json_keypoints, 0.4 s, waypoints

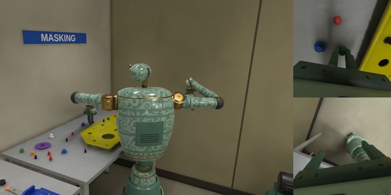R 285 -428 242, -1 -1 -100, -98 -18 1, 110. L 541 392 48, -1 -1 -100, -58 -81 1, 19. Base. Camera -1403 291 794, 95 -20 -26, -20 -98 3
{"right": {"points": [286.1, -427.8, 361.6, 348.5, -416.8, 240.7, 220.6, -439.9, 242.5]}, "left": {"points": [541.8, 392.5, 168.1, 529.6, 375.6, 48.3, 552.6, 407.6, 47.9]}, "base": [0.0, 0.0, 0.000]}

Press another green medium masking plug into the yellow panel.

{"right": {"points": [285.7, -428.0, 361.6, 348.1, -416.8, 240.8, 220.2, -440.2, 242.5]}, "left": {"points": [498.3, 337.5, 216.8, 491.4, 328.3, 96.9, 503.1, 344.7, 96.7]}, "base": [0.1, -0.1, 0.000]}
